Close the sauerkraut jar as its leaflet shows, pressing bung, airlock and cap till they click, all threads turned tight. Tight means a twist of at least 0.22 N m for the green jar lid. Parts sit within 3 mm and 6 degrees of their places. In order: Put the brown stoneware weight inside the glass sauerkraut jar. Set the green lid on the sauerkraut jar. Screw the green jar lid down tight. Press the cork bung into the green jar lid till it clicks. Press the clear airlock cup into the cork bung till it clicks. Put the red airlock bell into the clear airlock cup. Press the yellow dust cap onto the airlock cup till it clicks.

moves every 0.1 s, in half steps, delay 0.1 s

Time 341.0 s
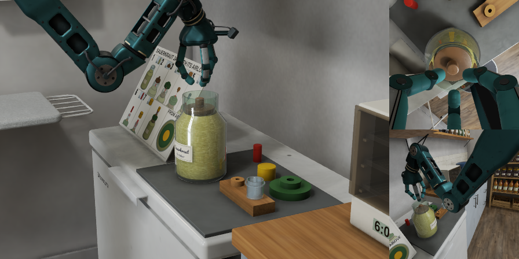C518 R502599649504600497433501426029t500477653i520511652m480511652e442588625

B500500465
R500500498 B500500458
B500500451
R500500498 B500500445
B500500440
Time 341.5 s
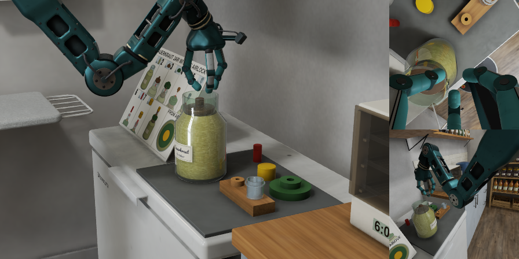C518 R506599630503600497423501436029t500477653i520511652m480511652e444588616

B500500434
B500500429
R500498498500502500500 B500500425
B500500423
B500500420
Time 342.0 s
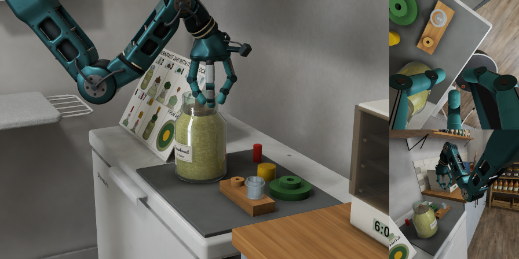C518 R508599596502600496409500458029t500477653i520511652m480511652e444588598

B500500417
B500500416
B500500416
B500500417
B500500418
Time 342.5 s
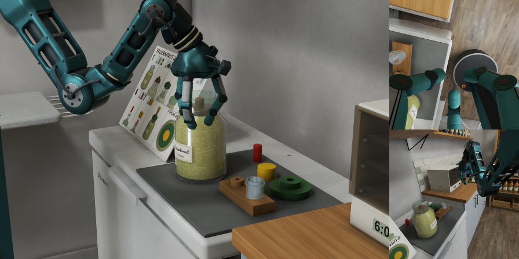C518 R497599556501600496401501488029t500477653i520511652m480511652e437588577

B500500421
B500500423
B500500426
B500500431
B500500436
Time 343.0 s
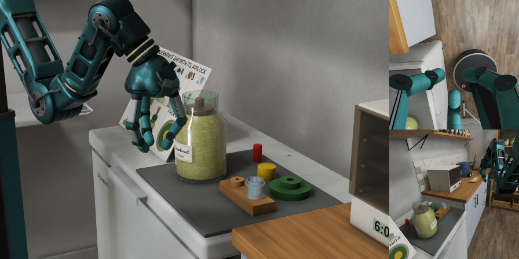C518 R477599522500600496402501518029t500477653i520511652m480511652e425588560

B500500441
R500500503 B500500447
B500500454
R502500501 B500500461
B500500468
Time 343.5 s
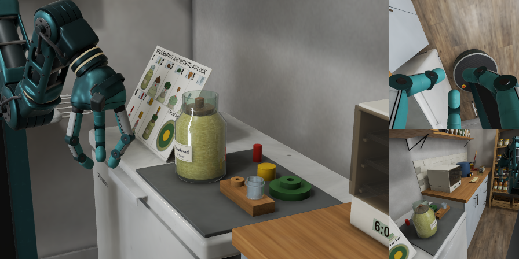C518 R456599502499600496408501539029t500477653i520511652m480511652e414588550

R502500501 B500500475
R502500501500498500500 B500500483
R502500501 B500500491
R502500501 B503500498
B511500500
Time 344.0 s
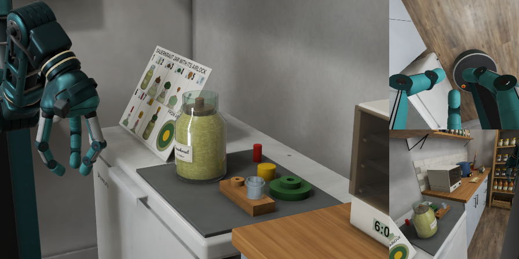C518 R447599496499600496411501546029t500477653i520511652m480511652e409588547

B523500500
B536500500
B547500499
B555500499
B560500499
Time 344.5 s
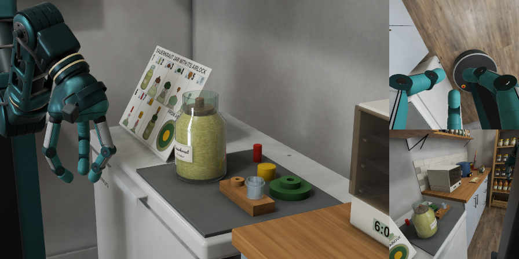C518 R454598484499600495411501546029t500477653i520511652m480511652e416588534

B564500499
B565500498
B562500498
B558500498
B552500499
